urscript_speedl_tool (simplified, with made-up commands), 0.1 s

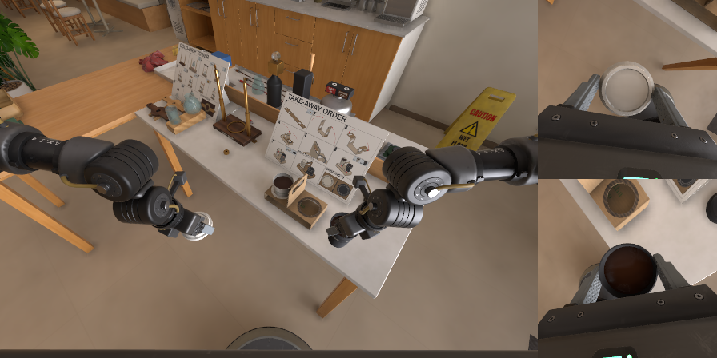R 208 562 301, -15 93 32, 91 0 42, 79. L -198 541 296, 15 93 32, 90 0 -43, 84. Base. Head 0 50. Camera 734, 0 77 64, 100 0 0

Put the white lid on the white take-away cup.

right: speedl(in_tool([0.000, 0.000, 0.000, 0.00, 0.00, 0.00]), a=5)
right: rq_move(78)
left: speedl(in_tool([0.000, 0.000, 0.000, 0.00, 0.00, 0.00]), a=5)
left: rq_move(67)
set_base([0.056, -0.001, -0.49])
set_head([0.00, 0.00])
